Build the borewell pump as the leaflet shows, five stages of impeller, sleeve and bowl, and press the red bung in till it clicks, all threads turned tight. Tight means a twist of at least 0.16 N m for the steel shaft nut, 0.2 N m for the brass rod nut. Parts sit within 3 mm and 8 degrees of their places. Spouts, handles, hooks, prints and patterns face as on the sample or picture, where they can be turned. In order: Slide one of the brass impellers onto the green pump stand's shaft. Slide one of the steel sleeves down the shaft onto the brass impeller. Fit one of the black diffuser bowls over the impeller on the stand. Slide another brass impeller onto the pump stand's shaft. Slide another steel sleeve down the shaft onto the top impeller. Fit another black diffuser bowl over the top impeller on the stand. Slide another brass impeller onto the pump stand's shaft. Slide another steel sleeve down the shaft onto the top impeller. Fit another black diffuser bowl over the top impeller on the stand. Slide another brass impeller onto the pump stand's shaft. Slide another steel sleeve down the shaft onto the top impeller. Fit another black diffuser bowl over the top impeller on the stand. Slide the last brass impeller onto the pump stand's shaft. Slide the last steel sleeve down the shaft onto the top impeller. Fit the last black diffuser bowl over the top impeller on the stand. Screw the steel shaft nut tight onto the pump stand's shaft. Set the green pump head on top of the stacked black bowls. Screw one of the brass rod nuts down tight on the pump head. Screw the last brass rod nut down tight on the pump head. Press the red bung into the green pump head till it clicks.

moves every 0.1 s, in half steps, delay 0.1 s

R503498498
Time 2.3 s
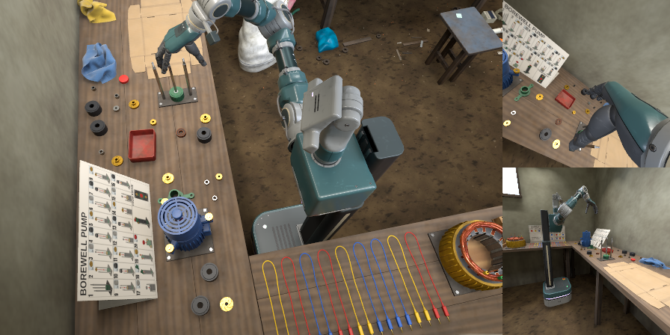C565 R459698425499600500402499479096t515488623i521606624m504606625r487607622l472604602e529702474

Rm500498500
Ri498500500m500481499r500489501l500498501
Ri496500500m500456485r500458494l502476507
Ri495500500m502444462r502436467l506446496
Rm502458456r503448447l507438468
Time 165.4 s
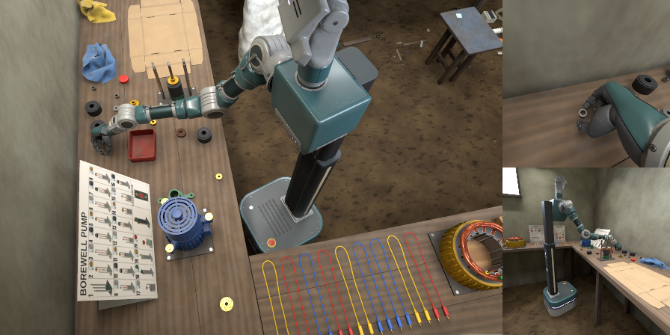C565 R362809413478587455410500544015t515526624i516567625m506544574r490541566l479539559e478756433

hold
Rt499501500
hold
hold
R504502500
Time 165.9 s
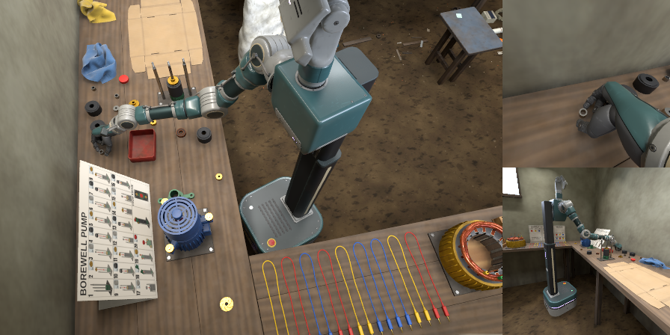C565 R362810413478587455410500544015t516526625i516567625m506544574r490541566l479539559e477756433

R504504500
R503506498t498501500
hold
Ri499500500
hold
Rt499504500i500498500
R502502499t499506500i500495500
R502500499
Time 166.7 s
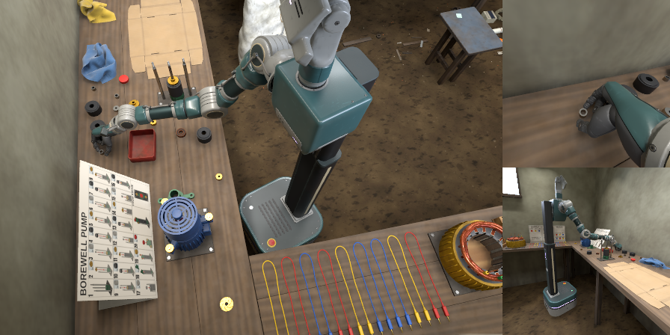C565 R362809413478587455410500544013t516527625i515566626m506544574r490541566l479539559e477756433

R499500498t499506500i500495500
Rt499506499i500495500
Rt499506499i500495500
R504500500t499503499i500498499
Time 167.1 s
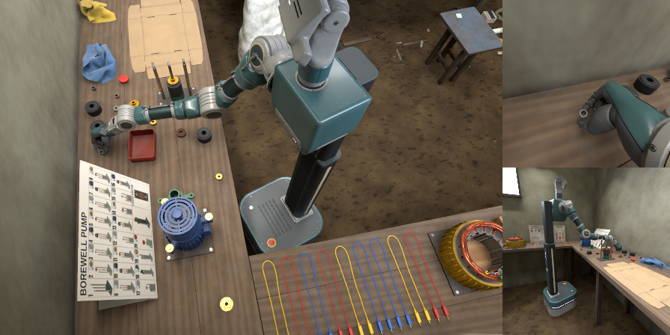C565 R361809413478587455410500544006t516532625i515561626m506544574r490541566l479539559e477756433

Rt500507498i501493498m500499499r500500499l500500499
Rt500513496i502488495m500500497r500500497l500500498
Rt501515495i503485495l500500497
Rm500500497r500500497
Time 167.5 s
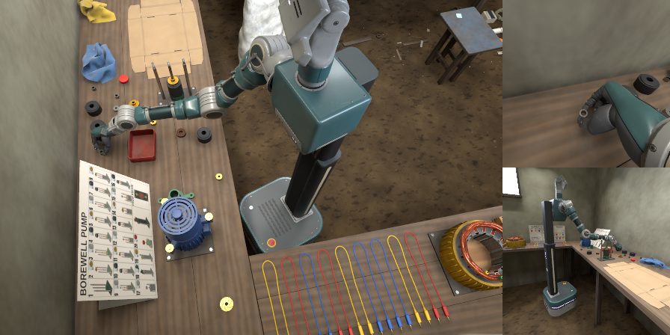C565 R362810413478587455410500544004t516533624i516560625m506544572r490541563l479539558e477756433

Rt500513496i502488496m500500497r500500497l501501497
R503494501t499508498i500492498m500500497
R503490501t499507498i500493498m500500497r500500497l501501498
R504478502m500500497l500500498
